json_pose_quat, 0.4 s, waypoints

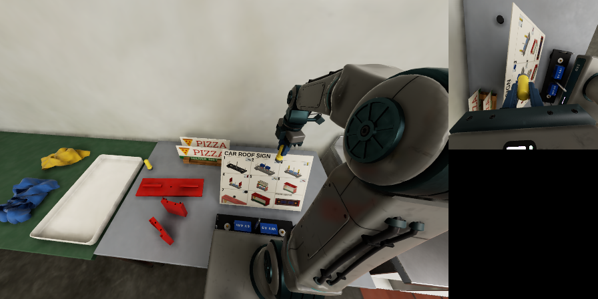R 437 -26 341, 0 -1 -100, -96 -27 1, 22. Base. Camera 2 159 782, 68 8 -73, 11 -99 0
{"arm": {"position": [0.437, -0.026, 0.341], "rotation": [0.005, 0.796, -0.605, 0.002], "gripper": 0.022}, "base": [0.000, 0.000, 0.000]}

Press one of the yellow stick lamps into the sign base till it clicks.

{"arm": {"position": [0.407, 0.010, 0.316], "rotation": [0.006, 0.804, -0.594, -0.002], "gripper": 0.000}, "base": [0.001, 0.000, 0.000]}
